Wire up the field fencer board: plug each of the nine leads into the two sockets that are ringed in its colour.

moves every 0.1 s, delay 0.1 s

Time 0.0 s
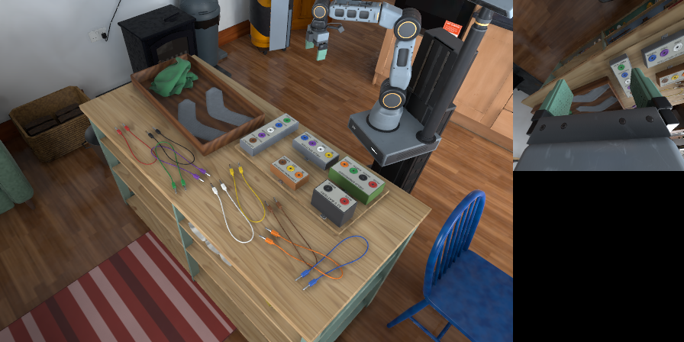C548 R568709617500600500536500407094e649662591

hold
B500500502
B498500507
B496500514
B494500521
B493500528
R500500499 B492500534
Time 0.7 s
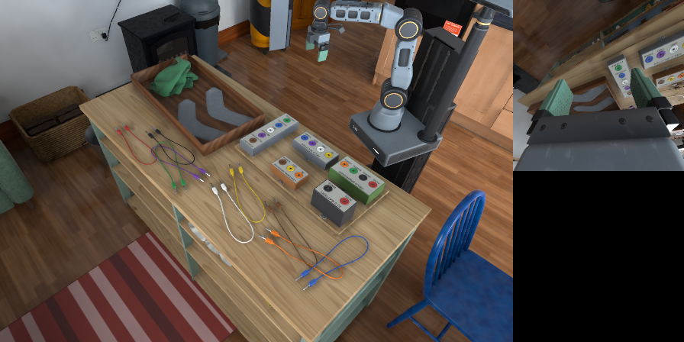C548 R569709614500600500540499408094e650662591

B490500540
B488499546
B486499552
B485499556
B484499561
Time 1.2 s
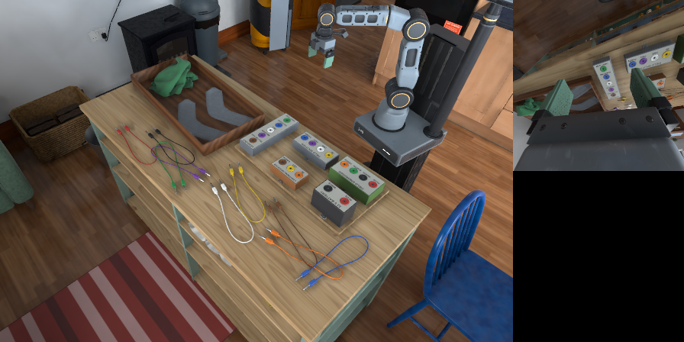C548 R572709600500600500554499416094e656662590

B483499565
B481499571
B481499573
R500500499 B480498578
B479498580
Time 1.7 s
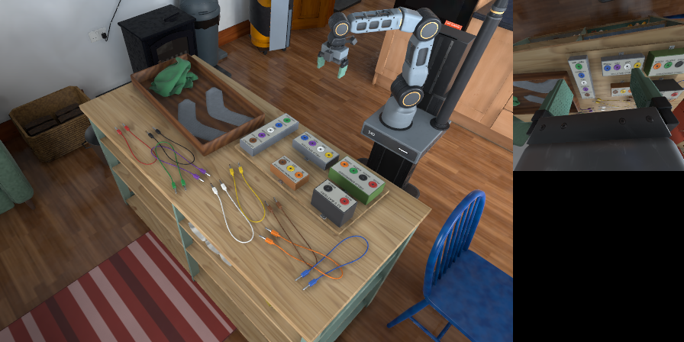C548 R582709580501600500573499432094e666662591

B478498582
B478498582
B478498584
B477498586
B477498585
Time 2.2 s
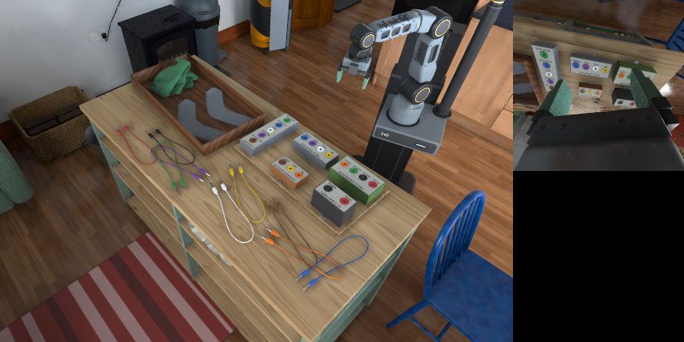C548 R601709559501600500590500457094e677662596

B478498585
B478498583
B479498581
B479498580
B480498577
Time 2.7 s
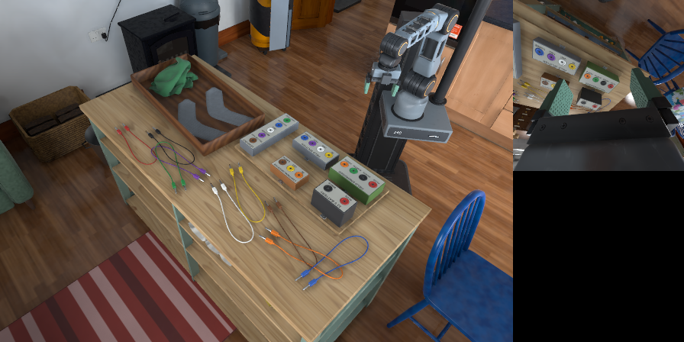C548 R625709546501600500599500488094e686662604

B480498574
B482498568
R499500500 B483498564
B484498562
B485499556
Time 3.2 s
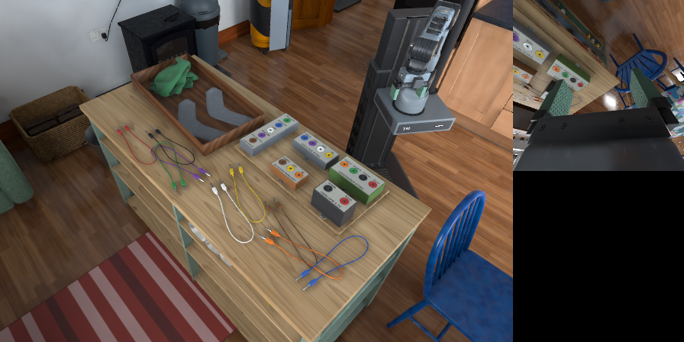C548 R649709540500600500599500515094e692662613

B486499551
B488499546
B490499541
B492499534
B493499528
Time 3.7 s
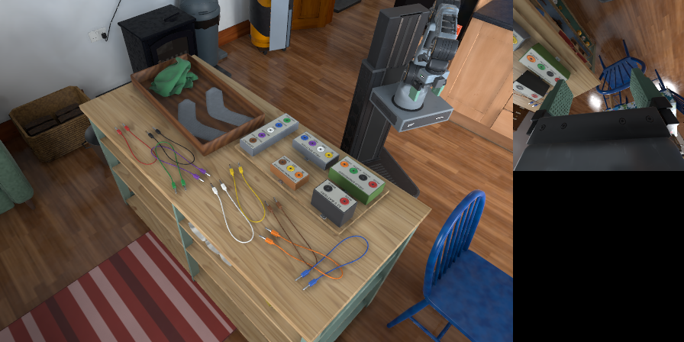C548 R666709541500600500594500533094e694662620

R499500500 B494499522
B496499515
R499500500 B498499508
B496499503
B487499501
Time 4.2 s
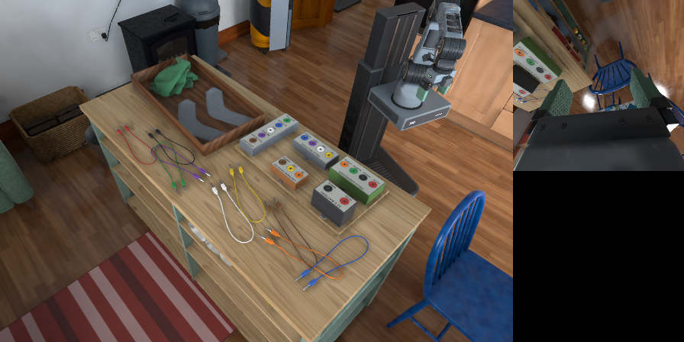C548 R672709542500600500592500540094e695662623

B473499499
B460500495
B450500493
B443500494
B439500494
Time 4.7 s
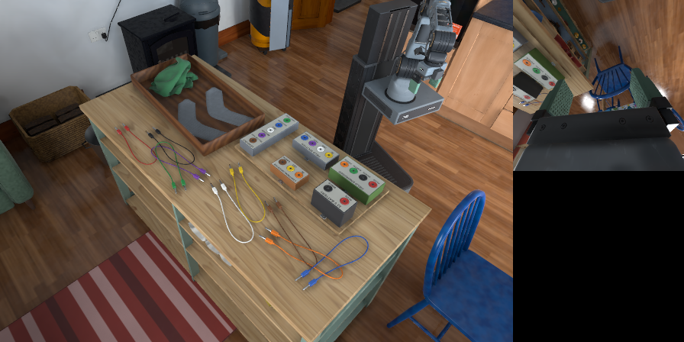C548 R666709556500600501591500541094e688662638

B440501494
B446501494
B456501496
B467501497
B480501497
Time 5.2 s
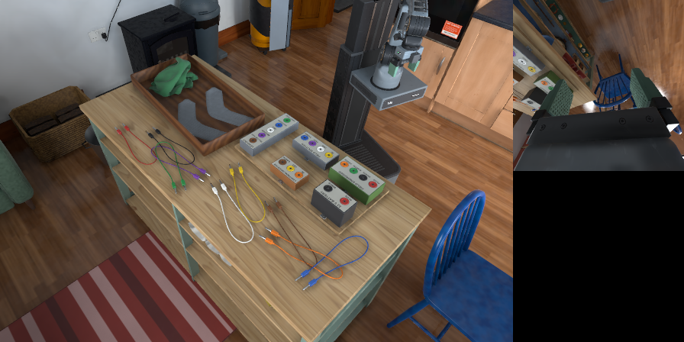C548 R653709584500600500591499541094e676662665

B493501497
B498501494
B496501488
B492501478
B488501469
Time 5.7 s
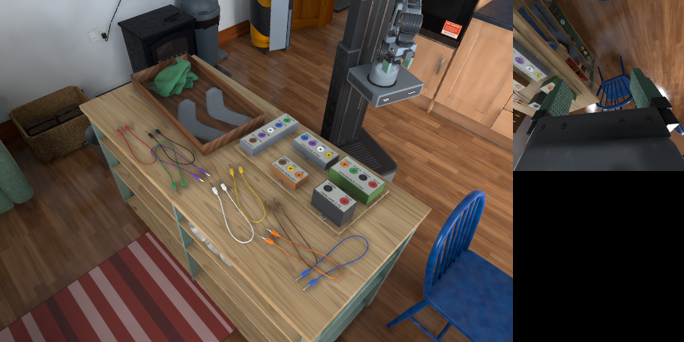C548 R648709589500600501592499538094e673662670

B486501460
R499500501 B483502452
B481502445
B478502441
B477502437
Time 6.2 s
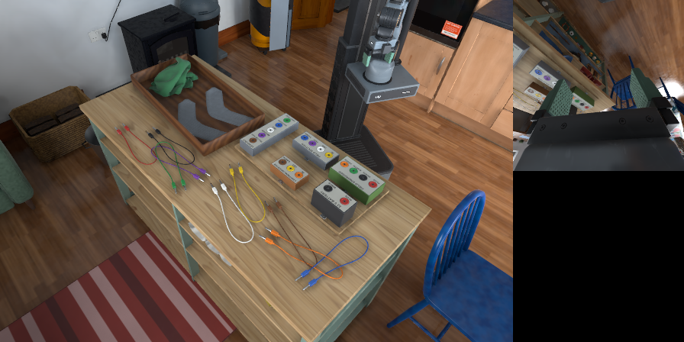C548 R629709602500600500597499523094e667662678

B475502431
B473503426
B472503423
B472503422
R499500500 B471503420
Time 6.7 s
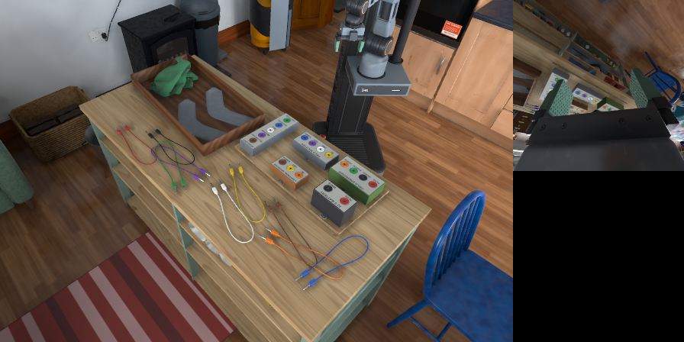C548 R603709629501600500600499496094e659662692

B471503420
B470503419
B471503422
B473503424
B473503425
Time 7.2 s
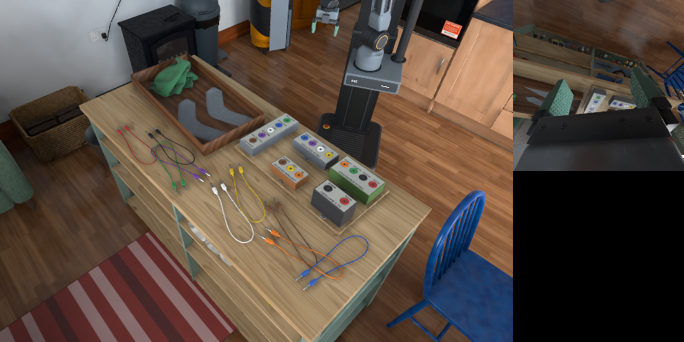C548 R583709668501600500594499466094e656662711

B475503429
B477502436
R501500498 B478502440
B480502447
B483502451
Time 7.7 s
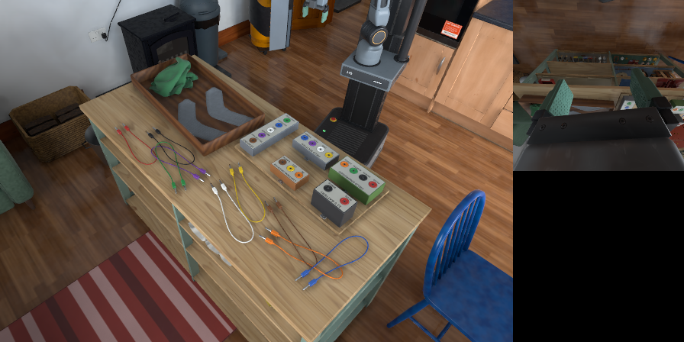C548 R576709705501600500582499442094e658662727

B486502460
B489502467
B491502474
B494501483
R500500498 B497501491
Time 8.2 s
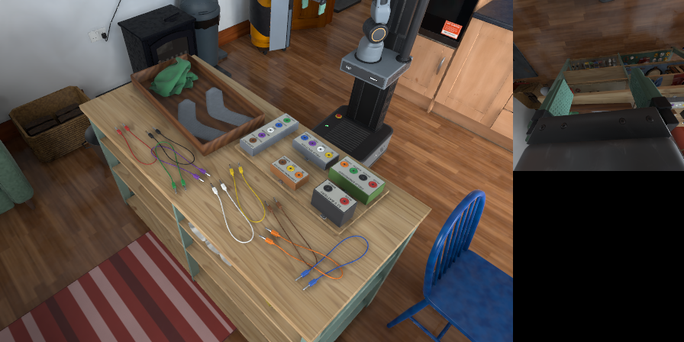C548 R577709725501600500572499431094e661662735

B502501496
B508501497
R499500500 B516501496
B524501493
B531501491
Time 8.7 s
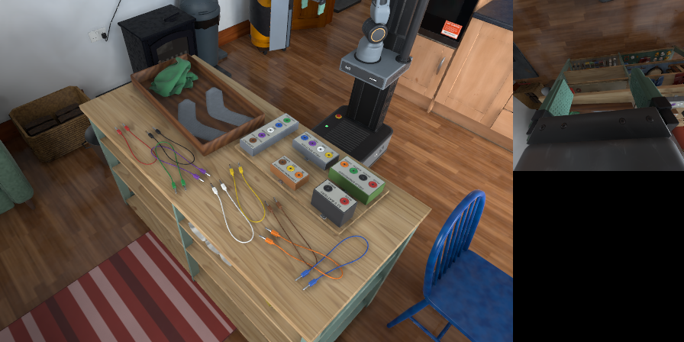C548 R575709723500600500572499431094e659662733

B538500489
B545500488
B551499489
B557499490
B561499491
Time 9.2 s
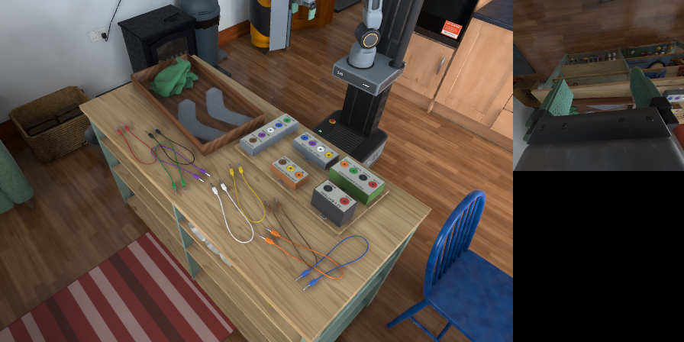C548 R560709708500600500572499431094e644662718

B564498493
R500500500 B568498493
B569498496
B571498498
B571498498
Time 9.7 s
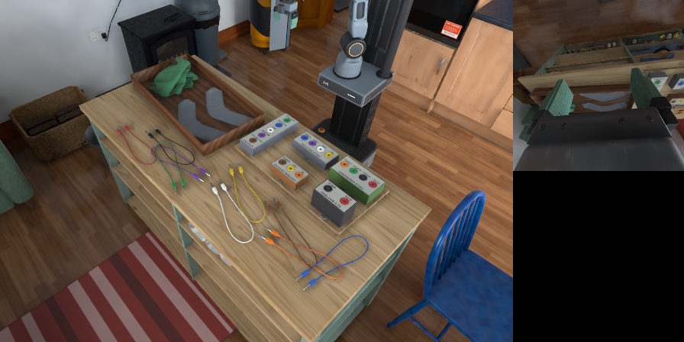C548 R536709683501600500572499430094e620662692

B571498500
B570498501
B568499502
B566499503
B562499503
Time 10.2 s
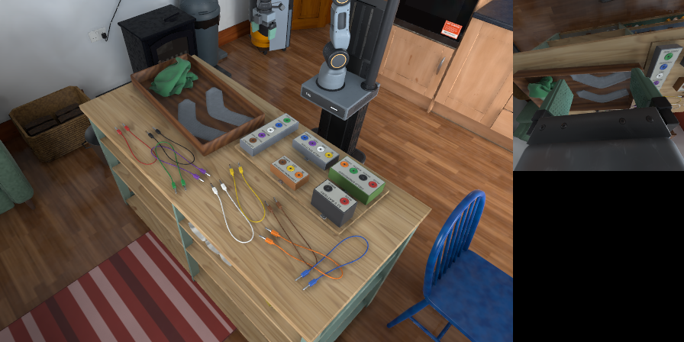C548 R509709656501600500571499430094e593662665

B557499503
B551499503
B546499503
B539499503
B532499503
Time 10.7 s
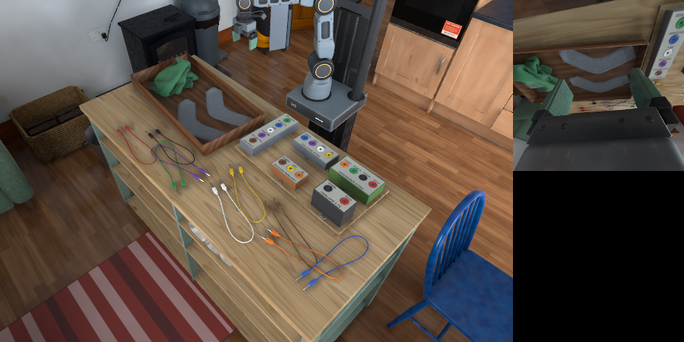C548 R488709634501600500571500430094e572662644

B524499502
B516499502
B509499502
hold
hold
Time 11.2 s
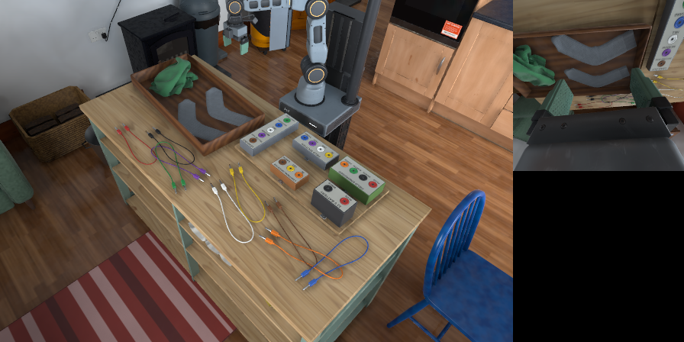C548 R480709625501600500572499430094e564662635

hold
hold
hold
R501511481503495500460 B500500500
R503522461506490500460
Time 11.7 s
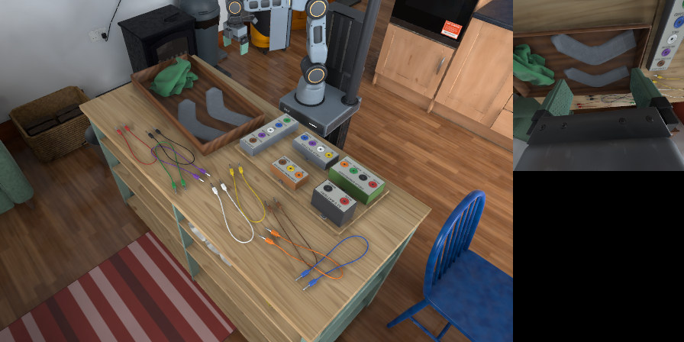C548 R480709625501600500572499430094e564662635

R503527451507487500460
R503527452507487500500
R503528453506488500500
R503527452506488500460
R503526453507488500460
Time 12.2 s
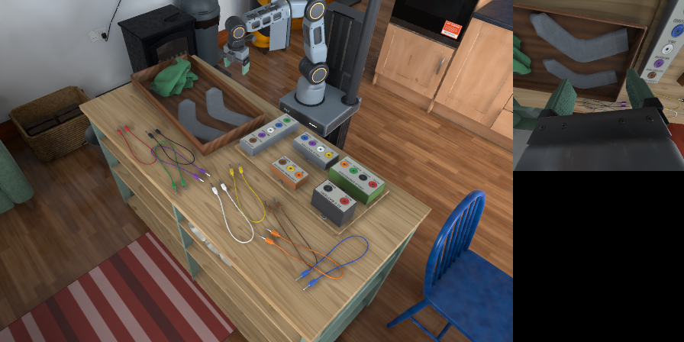C548 R482722602499599512585507448077e559663630

R502526454507488500466
R502527453506488500500
R502527453506487500500
R503526454506487500500
R503526454506488500500
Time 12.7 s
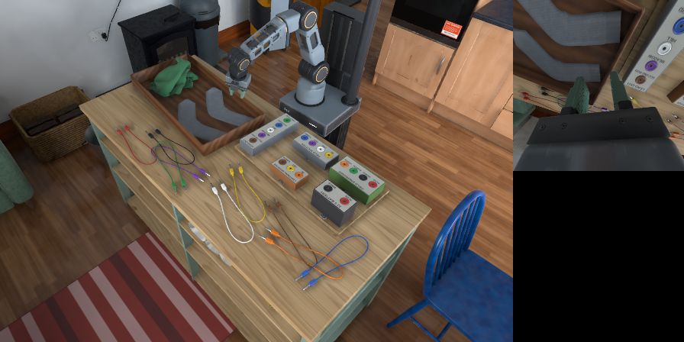C548 R483737576495597525595512470034e549668616

R502526453507488500500
R502527452507488500500
R502527453506488500500
R502526454506488500500
R502527453507487500500
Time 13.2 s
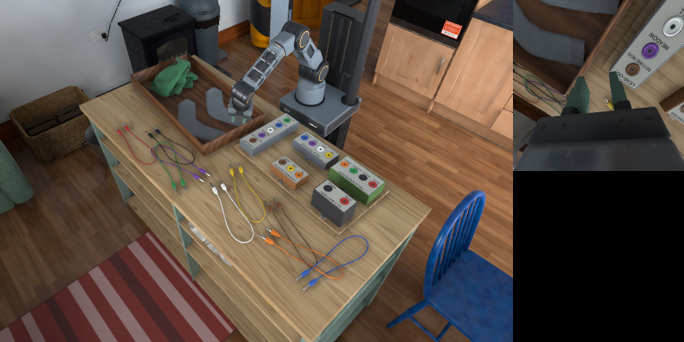C548 R485751551489593535599514494034e541680596

R502526453507488500500
R502526453506488500500
R502526454506488500500
R501528464505490500500
R500528475503493500500
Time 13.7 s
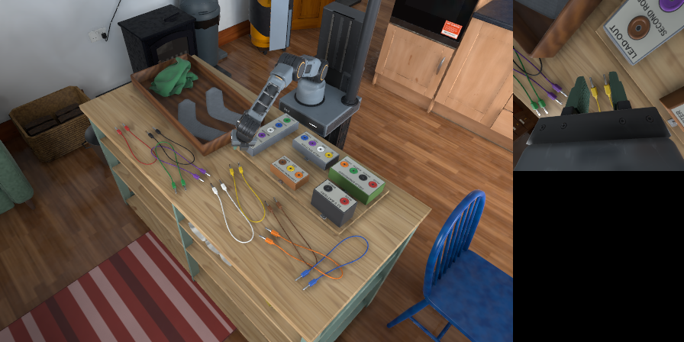C548 R486765525480588544597513519034e538704575

R499520486502496500500
R500511492501498500500
R500506495
hold
hold
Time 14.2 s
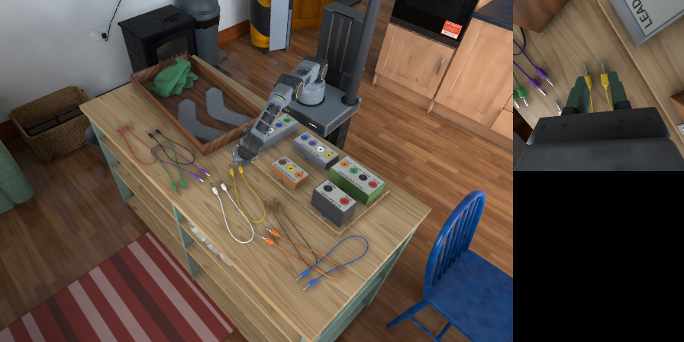C548 R486775517477586546596512526034e538720568

hold
hold
R501516501500500500491
R501530502
R501530501
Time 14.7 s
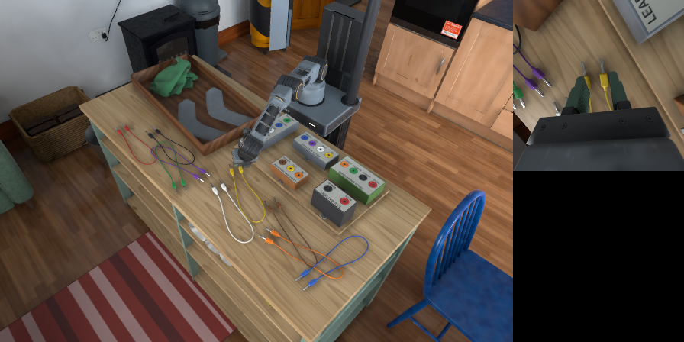C548 R487779518477586545596512526034e538720568

R500521500500501500500
R500513500
R500508500
R500503500
R500501500
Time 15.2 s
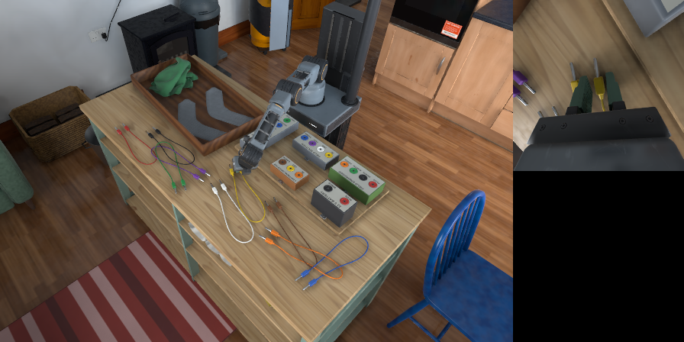C548 R487788518477586546596512525025e537725567

R500500500500500500475
hold
hold
hold
hold
hold
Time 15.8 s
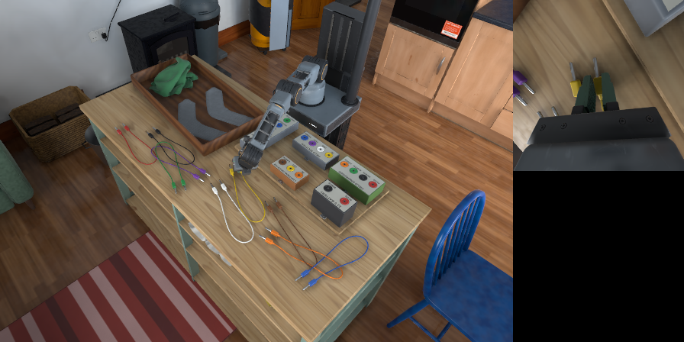C548 R487788518477586546596512525013e537725567

hold
hold
R496484504500497499500
R491469508501493498500
R484472515502487497500
R477488520503482496500
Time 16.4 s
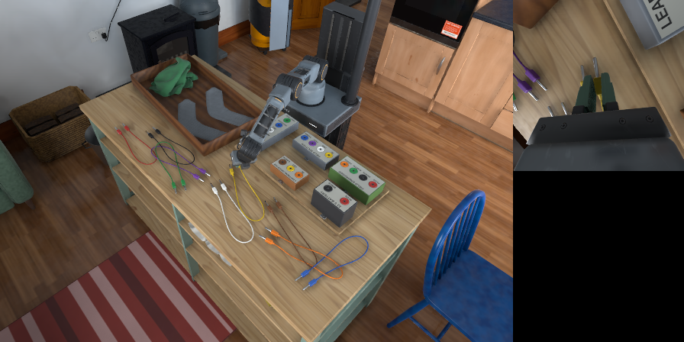C548 R484780520475586544594510532013e537719569

R473497523503480495500
R475503523503480495500
R480517518502484496500
R486529512501489497500
R493524505
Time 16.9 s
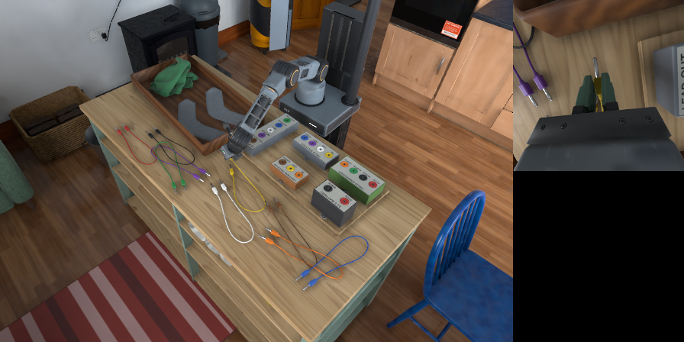C548 R472784531469587539579500561013e533708576

R498510502500499500510
R500501500500500501507
hold
R501500499500500500500
hold
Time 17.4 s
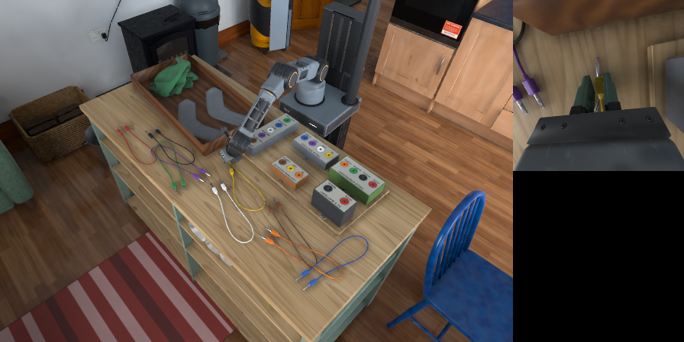C548 R471788532468586539577500564020e531710576

hold
R500500500501500501500
R500498500507500506500
R501497499514500512500
R502498498518500514500
R502497498518500515500
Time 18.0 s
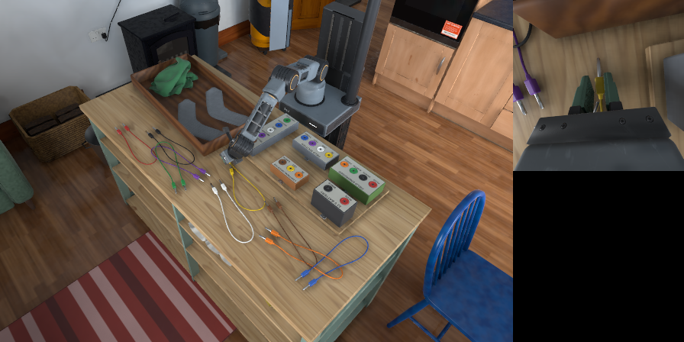C548 R471787531461579547577500564020e533714573

R501497498518500515500
R501498498516500514500
R501500499510500508500
R500500500504500503500
hold
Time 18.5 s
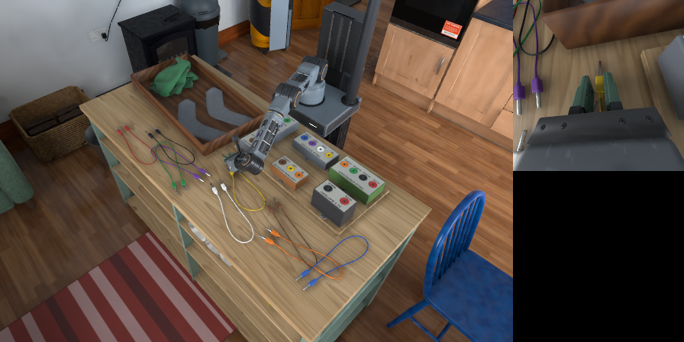C548 R472786530445551566577500564020e537730567

R500500500
hold
hold
R500503501
R499506501500500500480
R499505501
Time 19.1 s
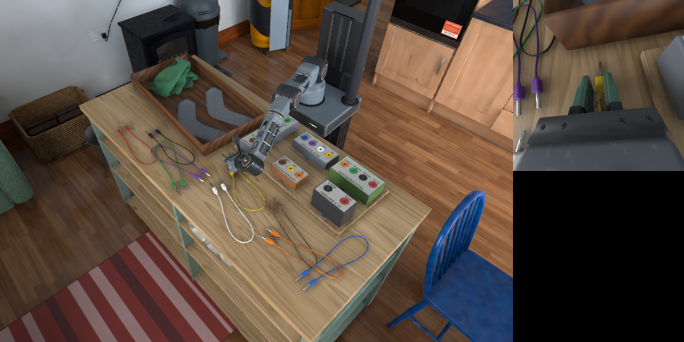C548 R472787530445550567577500564020e537730567

hold
hold
hold
hold
hold
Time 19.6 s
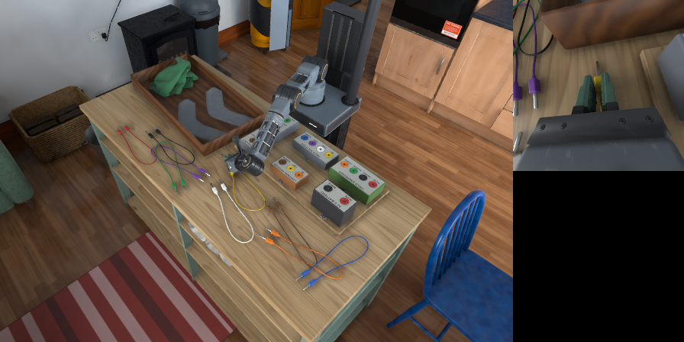C548 R472787531445550567577500564013e537731567

hold
R499480500498500501500
R500457500497499500500
R504444501495498495500
R510450501495497489500
R519457501495494482500
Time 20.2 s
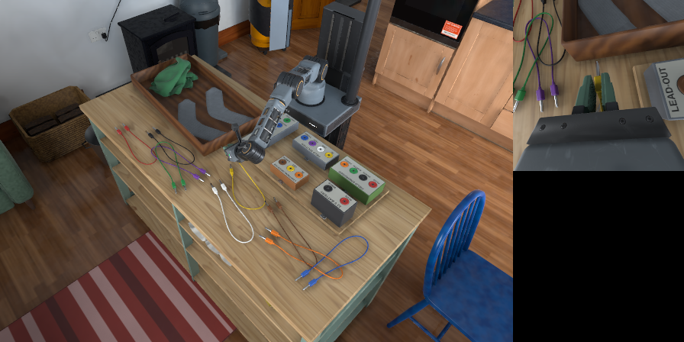C548 R473770531446556563576500565013e538717569

R528467502496491477500
R533474502496489476500
R534480502496488476500
R535483503494487477500
R535484503492487477500
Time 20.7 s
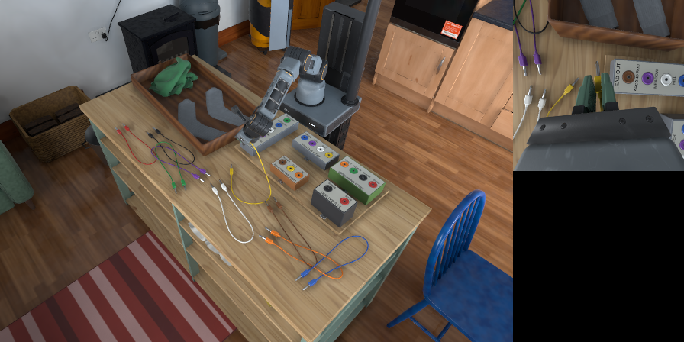C548 R489754532464580548557478579013e544694579

R536483503491487478500
R537483502489486479500
R540481502486486481500
R542480501484487483500
R546481496481489485500
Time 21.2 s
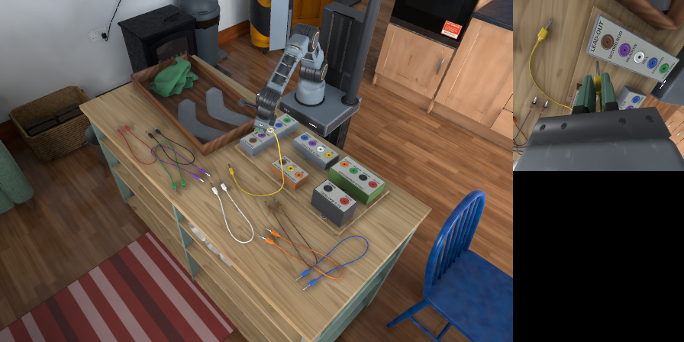C548 R509745533487597523526481595013e552677593

R548485491479493488500
R537493487481505493500
R524500485484517496500
R514504485487523497500
R510505487488524498500
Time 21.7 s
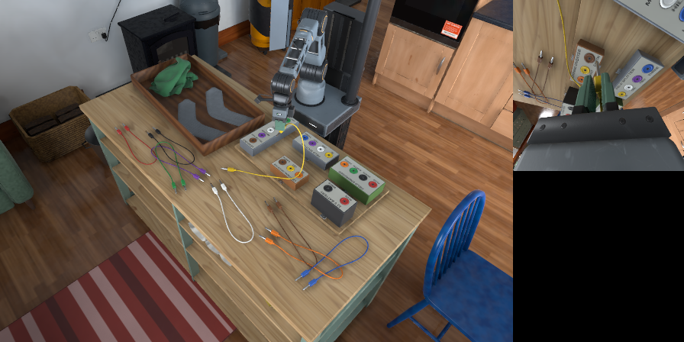C548 R528740527501599489532510594013e560668607

R508504488489524497500
R507504489489525496500
R507505489489525495500
R506505490490524495500
R505505490490524494500
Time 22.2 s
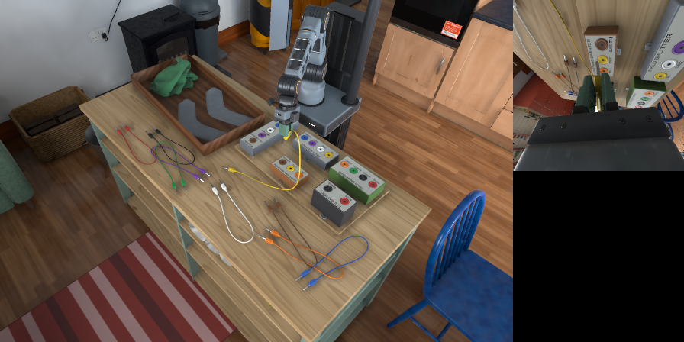C548 R532743521498595470571523566013e563666610

R506505490490524493500
R506505490490524492500
R506505490490524491500
R505506490491523490500
R506507490491523490500
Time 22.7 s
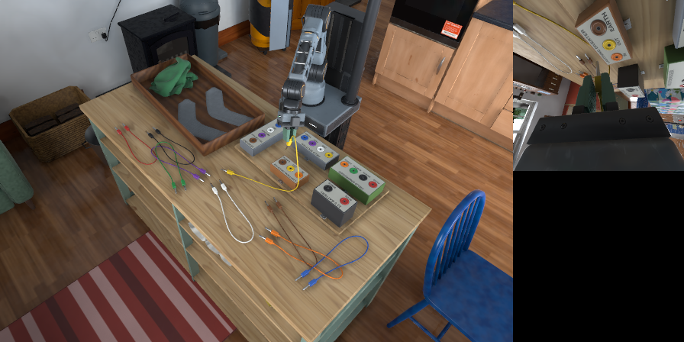C548 R535746515494589455595519524013e564666611

R506511490491523489500
R506515490492521489500
R506523491497514491500
R506530492502507494500
R504526494503503497500
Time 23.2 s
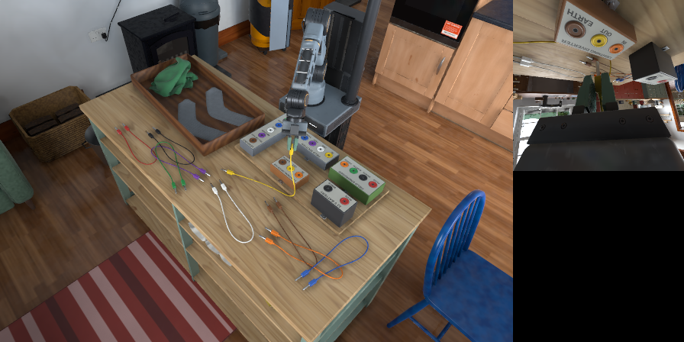C548 R539755510492585448599502488013e564668607

R502516497502501499500
R501507500
hold
hold
R500500500
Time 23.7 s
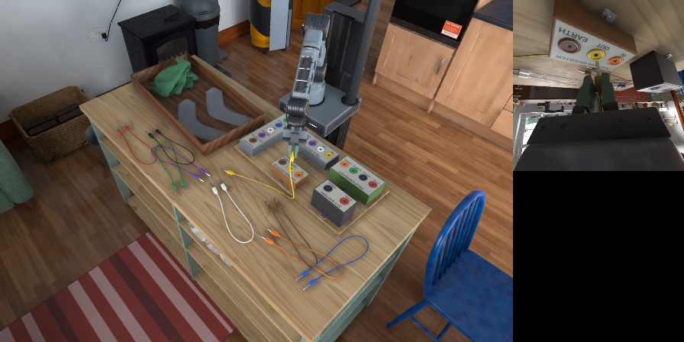C548 R539761509493587451599501486013e563670601

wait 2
R500503500499501500500
R500507499
R500508499499500500500
R500508500
R500509501
R500510500
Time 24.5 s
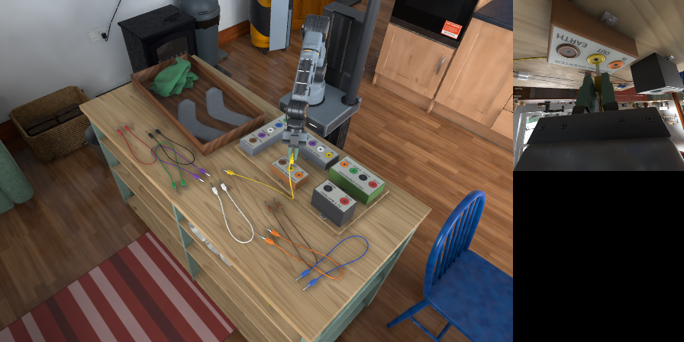C548 R540765509492586449599500486013e563671600

R500507500
hold
hold
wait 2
R501500500
R501499499
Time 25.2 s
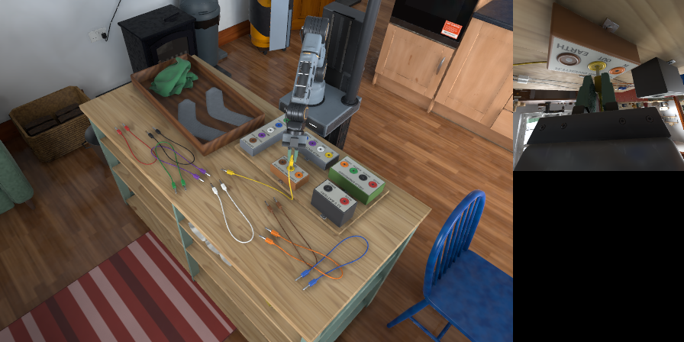C548 R539767509492586449599501486013e562672598

hold
hold
R501511500
R501522500
R501525500
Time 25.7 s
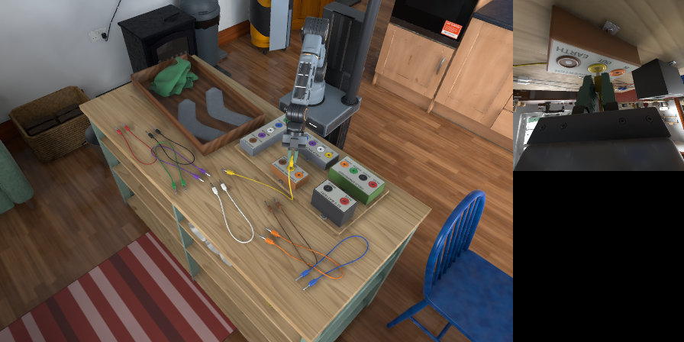C548 R539770509492586449599501485013e562672597

R502522500
R502516500
R502513500
R502508500
R502503501
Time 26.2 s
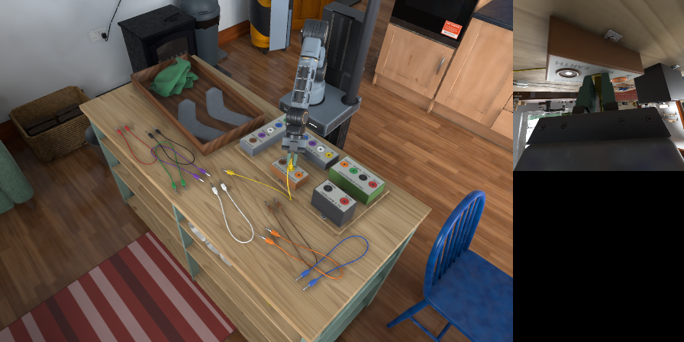C548 R539773509491584447599501485013e561674595

R502502501
hold
hold
R502500500
R503498500
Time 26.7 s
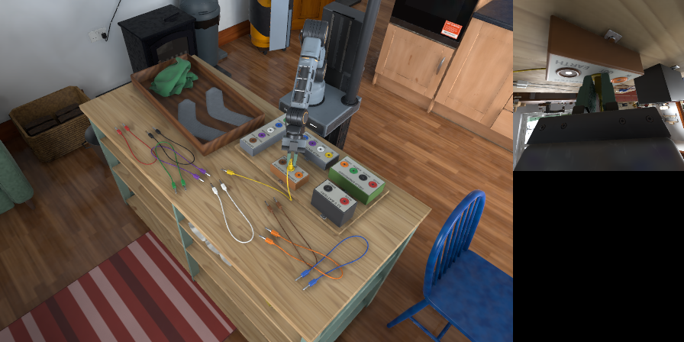C548 R539773509492585448599501485013e561674595

hold
R502498500501499500517
hold
hold
R502499501
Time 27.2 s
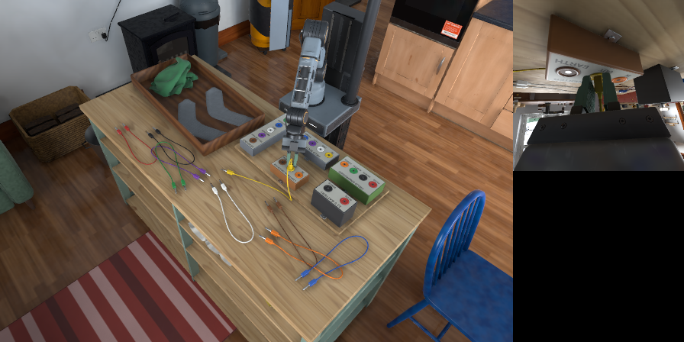C548 R540772508492586449599501486021e561674595

R500501501500500499500
hold
R500500500500500500500
R500500500
hold
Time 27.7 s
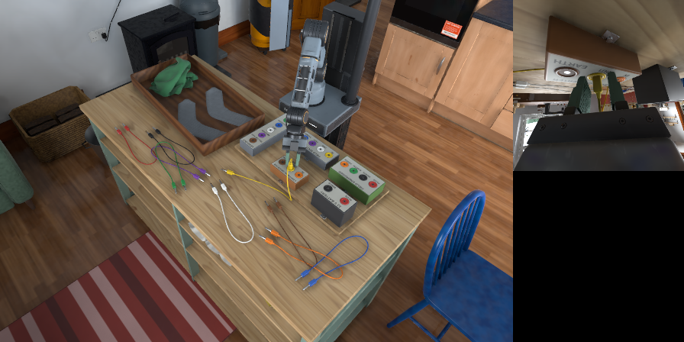C548 R540772509492586449599500486030e562673596

hold
hold
hold
R499501500
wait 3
R500478507501500500504
